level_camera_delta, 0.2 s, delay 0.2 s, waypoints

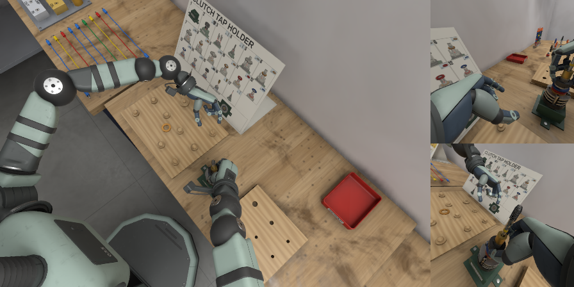R -21 711 204, -39 89 25, 52 -1 85, 17, tips 13 19 104, 12 60 105, 6 37 54, -8 34 48. L -38 710 365, 9 71 -70, -99 0 -14, 32, tips 13 -9 105, 13 -70 105, 5 -37 62, -9 -34 56. Base. Camera 847, -3 93 38, 100 3 0

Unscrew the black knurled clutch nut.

R503499502499396500485t501520495i503479494m500501499r500500500 L499501501500499500501t500500500i500500500m500500500r500500499 B500499500
